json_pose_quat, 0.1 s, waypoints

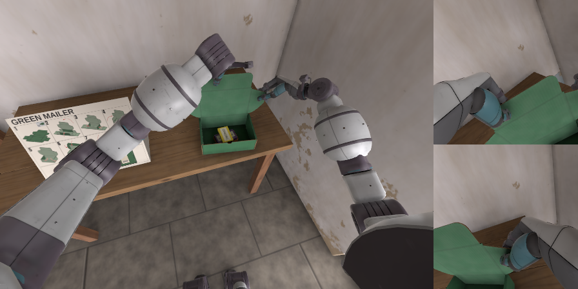R 738 -302 192, 12 78 -62, 99 -15 0, 3, tips 21 47 154, 30 68 155, 6 72 155. L 740 -95 295, 24 -1 -97, -97 0 -24, 0, tips 21 -48 153, 29 -65 155, 6 -66 154. Base. Camera 120 -11 743, 57 -8 -82, -14 -99 0
{"right": {"position": [0.738, -0.302, 0.192], "rotation": [0.286, -0.683, -0.585, -0.332], "gripper": 0.003, "thumb": [0.021, 0.047, 0.154], "index": [0.030, 0.068, 0.155], "middle": [0.006, 0.072, 0.155]}, "left": {"position": [0.740, -0.095, 0.295], "rotation": [0.082, -0.700, 0.704, -0.086], "gripper": 0.000, "thumb": [0.021, -0.048, 0.153], "index": [0.029, -0.065, 0.155], "middle": [0.006, -0.066, 0.154]}, "base": [0.000, 0.000, 0.000]}

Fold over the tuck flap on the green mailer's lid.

{"right": {"position": [0.737, -0.303, 0.193], "gripper": 0.000, "thumb": [0.023, 0.059, 0.149], "index": [0.029, 0.056, 0.151], "middle": [0.006, 0.067, 0.153]}, "left": {"position": [0.737, -0.095, 0.295], "rotation": [0.114, -0.696, 0.700, -0.118], "gripper": 0.001, "thumb": [0.026, -0.084, 0.135], "index": [0.028, -0.038, 0.142], "middle": [0.007, -0.056, 0.149]}}
